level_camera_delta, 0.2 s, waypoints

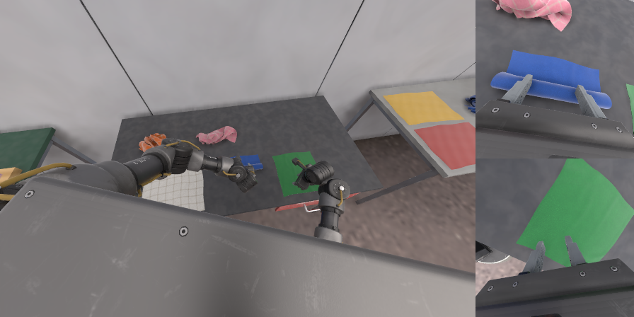R 302 749 309, -5 96 26, 58 -19 80, 40. L 14 776 397, -11 70 70, 99 0 15, 85. Base. Head 12 60. Camera 1623, 0 87 50, 100 0 0

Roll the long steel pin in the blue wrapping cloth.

R500500501 L498504509499500500501 B500500500
